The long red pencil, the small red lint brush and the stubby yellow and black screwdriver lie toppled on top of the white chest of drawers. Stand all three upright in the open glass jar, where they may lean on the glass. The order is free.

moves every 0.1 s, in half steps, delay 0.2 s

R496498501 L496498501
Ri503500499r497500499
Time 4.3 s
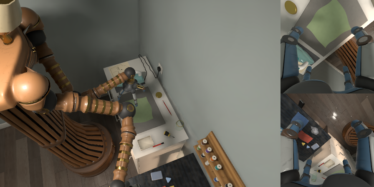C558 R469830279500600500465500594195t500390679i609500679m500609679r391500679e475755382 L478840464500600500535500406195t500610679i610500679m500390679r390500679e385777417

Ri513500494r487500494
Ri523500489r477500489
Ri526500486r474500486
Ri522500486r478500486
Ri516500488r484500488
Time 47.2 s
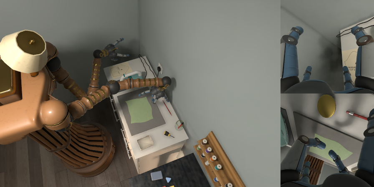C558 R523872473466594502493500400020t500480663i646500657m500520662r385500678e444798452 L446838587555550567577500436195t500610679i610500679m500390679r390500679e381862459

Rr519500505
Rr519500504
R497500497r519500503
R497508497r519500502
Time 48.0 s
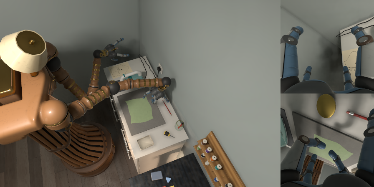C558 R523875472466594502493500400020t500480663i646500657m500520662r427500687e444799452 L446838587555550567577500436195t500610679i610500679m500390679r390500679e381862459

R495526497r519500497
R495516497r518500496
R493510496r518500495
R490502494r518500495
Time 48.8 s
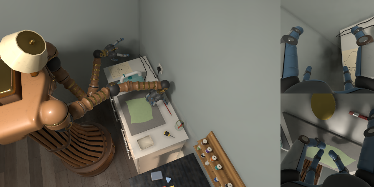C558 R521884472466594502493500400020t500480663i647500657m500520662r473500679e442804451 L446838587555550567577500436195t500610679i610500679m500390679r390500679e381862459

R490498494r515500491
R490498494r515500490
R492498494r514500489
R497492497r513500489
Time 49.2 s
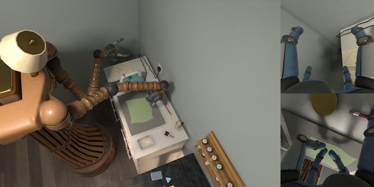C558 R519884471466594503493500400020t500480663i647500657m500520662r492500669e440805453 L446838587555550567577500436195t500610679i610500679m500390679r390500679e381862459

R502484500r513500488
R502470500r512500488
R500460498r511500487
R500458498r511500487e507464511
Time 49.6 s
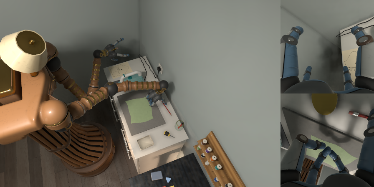C558 R519882471466594502493500400021t500480663i647500657m500520663r506500657e440804453 L446838587555550567577500436195t500610679i610500679m500390679r390500679e381862459

R498466499r510500486e509458512
R498480499r509500486e509474504
Rr508500486
Rr505500488
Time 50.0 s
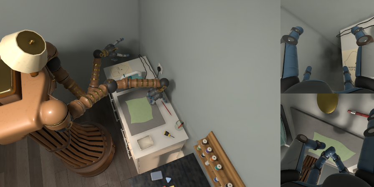C558 R519874471466594503493500400021t500480663i647500657m500520663r519500642e439798456 L446838587555550567577500436195t500610679i610500679m500390679r390500679e381862459

Rr503500491
Rr501500493
R497508497r500500494
R497522497r500500494
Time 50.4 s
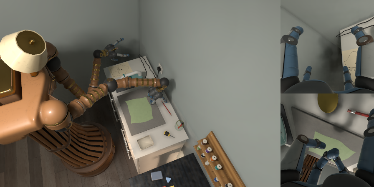C558 R519874471466594502493500400021t500480663i647500657m500520663r527500626e439797456 L446838587555550567577500436195t500610679i610500679m500390679r390500679e381862459

R497532497r500500494
R497536497r499500494
R495532497r499500494
R495520497
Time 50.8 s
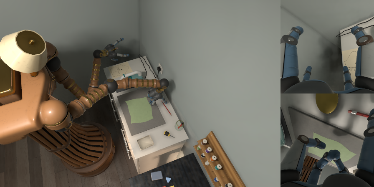C558 R519878471466594502493500400021t500480663i647500657m500520663r527500619e440799455 L446838587555550567577500436195t500610679i610500679m500390679r390500679e381862459

R493508496
R490502494
R488500495
R490498494
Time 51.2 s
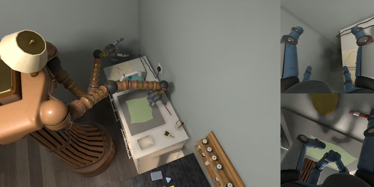C558 R518883470466594502493500400021t500480663i647500657m500520663r526500614e439801455 L446838587555550567577500436195t500610679i610500679m500390679r390500679e381862459

R497492497
R501484498
R502470500
R500460498e508472506
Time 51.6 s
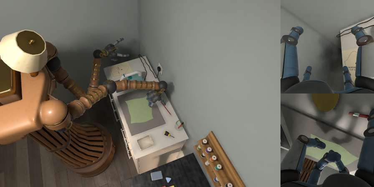C558 R516883470466594502493500400021t500480663i647500657m500520663r526500614e437801455 L446838587555550567577500436195t500610679i610500679m500390679r390500679e381862459

R495458497e503464512
R493466496e503462512
R495480497e507474504
hold
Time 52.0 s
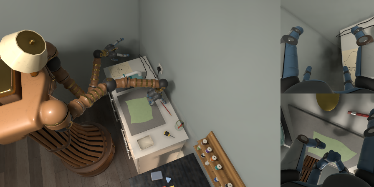C558 R517876470466594503493500400021t500480663i647500657m500520663r526500614e437796458 L446838587555550567577500436195t500610679i610500679m500390679r390500679e381862459

R499498496
hold
R499498496500502500500
R499498496498508500500
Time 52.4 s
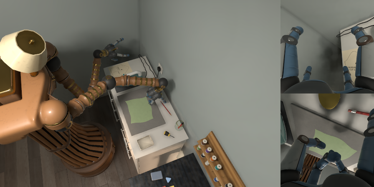C558 R516873470466594502493500400021t500480663i647500657m500520663r526500614e437793459 L446838587555550567577500436195t500610679i610500679m500390679r390500679e381862459

R499498496496518499500
R502500493491534496500
R504500491485548497500
R506500490481560496500
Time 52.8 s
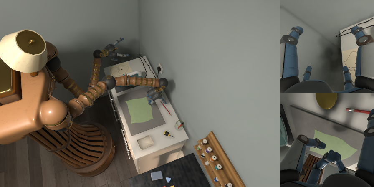C558 R516873470466594503486498401021t500480663i647500657m500520663r526500614e437792459 L446838587555550567577500436195t500610679i610500679m500390679r390500679e381862459

R508500490481570496500
R508500492481572496500
R510500491481572496500
R512502491481574496500
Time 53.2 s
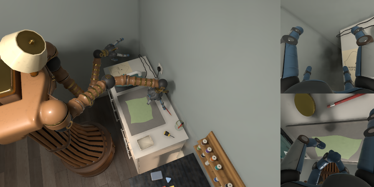C558 R518874468470595505445487418021t500480663i647500657m500520663r526500614e436791461 L446838587555550567577500436195t500610679i610500679m500390679r390500679e381862459

R512504491483574496500
R515504492483574496500e505502497
R515502492485574497500e509500496
R517502492485574497500e511496495
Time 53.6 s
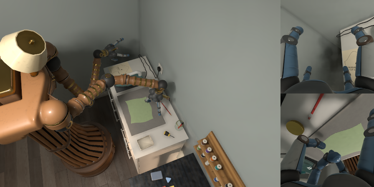C558 R521875467476597506410480462021t500480663i647500657m500520663r526500614e435789461 L446838587555550567577500436195t500610679i610500679m500390679r390500679e381862459

R517502492487574497500e509498496
R517504494487574499500
R517504494489574498500
R519504493489576498500
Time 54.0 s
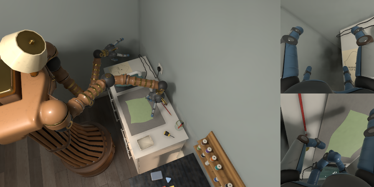C558 R526876466482598508406480526021t500480663i647500657m500520663r526500614e436788461 L446838587555550567577500436195t500610679i610500679m500390679r390500679e381862459

R519504493491576498500
R521506495491574498500
R521506495492576500500
R523504494494576499500
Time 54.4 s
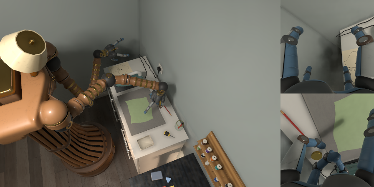C558 R530877465486599509430484570021t500480663i647500657m500520663r526500614e437787461 L446838587555550567577500436195t500610679i610500679m500390679r390500679e381862459

R523504494496576499500
R523506494496576499500
R524506496498576500500e516506488
R524504496500576500500
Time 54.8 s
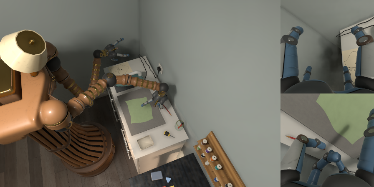C558 R535879465492599510480488597021t500480663i647500657m500520663r526500614e439786460 L446838587555550567577500436195t500610679i610500679m500390679r390500679e381862459

R526506496500576500500
R526506496500574502500
R526508496500574502500
R524506496502568501500
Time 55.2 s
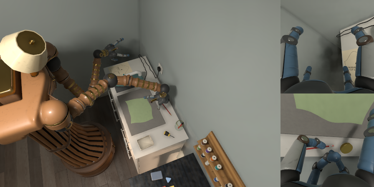C558 R541881464498599512537490592021t500480663i647500657m500520663r526500614e441785459 L446838587555550567577500436195t500610679i610500679m500390679r390500679e381862459

R520504497502556500500
R514502497502540500500
R506500499502526500500
R503498497
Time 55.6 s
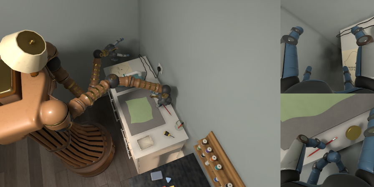C558 R547882464502599512577490562021t500480663i647500657m500520663r526500614e444785457 L446838587555550567577500436195t500610679i610500679m500390679r390500679e381862459

R500498498500502500500
R498498499500500500500
hold
hold
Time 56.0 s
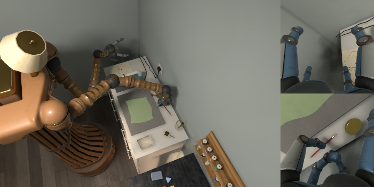C558 R549883464504599513584490553021t500480663i647500657m500520663r526500614e445785456 L446838587555550567577500436195t500610679i610500679m500390679r390500679e381862459

hold
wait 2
R498498499
hold
hold
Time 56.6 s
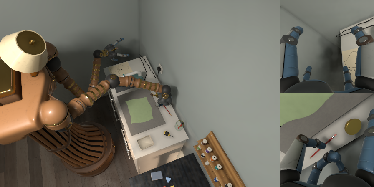C558 R548883464504599513584490553021t500480663i647500657m500520663r526500614e445785456 L446838587555550567577500436195t500610679i610500679m500390679r390500679e381862459

hold
R501502498
R504510499500500502500
R508520500499502502500
R511526502497502503500
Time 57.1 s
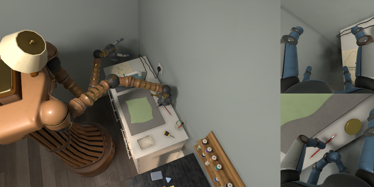C558 R549883464504599513584490553021t500480663i647500657m500520663r526500614e445785456 L446838587555550567577500436195t500610679i610500679m500390679r390500679e381862459

R511528502499502502500
R508526500500500502500
R506522499500500502500
R502518500
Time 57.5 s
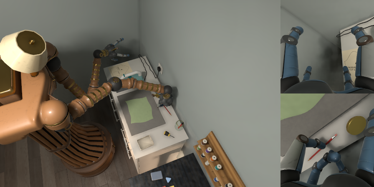C558 R551889465501599511585493552021t500480663i647500657m500520663r526500614e451789450 L446838587555550567577500436195t500610679i610500679m500390679r390500679e381862459

R500516498
R498514499
R498508499
R498504499
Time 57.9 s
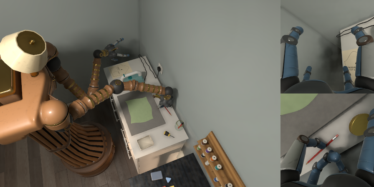C558 R552894465500599511585494552021t500480663i647500657m500520663r526500614e452791448 L446838587555550567577500436195t500610679i610500679m500390679r390500679e381862459

hold
hold
Rm500496500
R497500497
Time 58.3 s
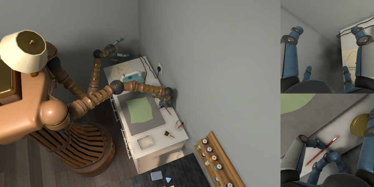C558 R552895465500599511585494552020t500480662i647500657m500520663r526500614e452792448 L446838587555550567577500436195t500610679i610500679m500390679r390500679e381862459

hold
Rm500496500
Rm500496500
Rm500496500
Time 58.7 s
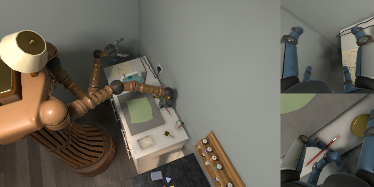C558 R552895465500599511585494552016t500480662i647500657m500517663r526500614e452792448 L446838587555550567577500436195t500610679i610500679m500390679r390500679e381862459

Rm500496500
Rm500496500
Rm500496500
Rm500496500
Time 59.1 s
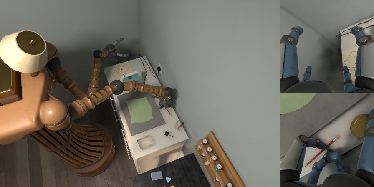C558 R552895465500599511585494552011t500481662i647500657m500512663r526500614e452792448 L446838587555550567577500436195t500610679i610500679m500390679r390500679e381862459

Rm500496500
Rm500496500
Rm500496500
R498500499m500496500
